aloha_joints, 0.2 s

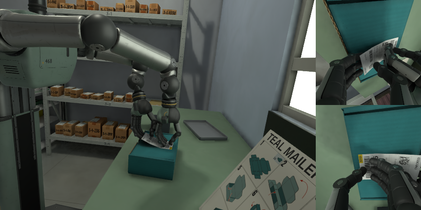R joints 96 -1 -114 60 -70 14 -27, 621 5 893, 5 0 -100, -100 -1 -5, 7, tips 0 -13 145, 23 12 146, 0 12 146, -23 11 146. L joints 80 31 -91 111 -63 -26 -30, 531 9 909, 34 -32 -88, 90 -15 41, 22, tips 0 21 145, 23 -19 146, 0 -19 147, -23 -19 147. Torso joints 743. Base. Camera 695 -742 1218, -16 96 -23, 98 18 7
[1.393, 0.541, -1.581, 1.943, -1.105, -0.455, -0.525, 0.18, 0.000, 0.021, 0.145, 0.023, -0.019, 0.146, 0.000, -0.019, 0.147, -0.023, -0.019, 0.147, 1.668, -0.024, -1.992, 1.051, -1.220, 0.245, -0.476, 0.06, 0.000, -0.013, 0.145, 0.023, 0.012, 0.146, 0.000, 0.012, 0.146, -0.023, 0.011, 0.146, 0.743, 0.000, 0.000, 0.000]

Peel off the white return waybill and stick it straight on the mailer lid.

[1.392, 0.542, -1.581, 1.954, -1.109, -0.459, -0.515, 0.18, 0.000, 0.022, 0.145, 0.023, -0.019, 0.147, 0.000, -0.020, 0.147, -0.023, -0.019, 0.147, 1.654, -0.028, -2.002, 1.043, -1.209, 0.236, -0.477, 0.10, 0.000, -0.014, 0.146, 0.023, 0.014, 0.148, 0.000, 0.016, 0.148, -0.023, 0.015, 0.148, 0.742, 0.000, 0.000, 0.000]
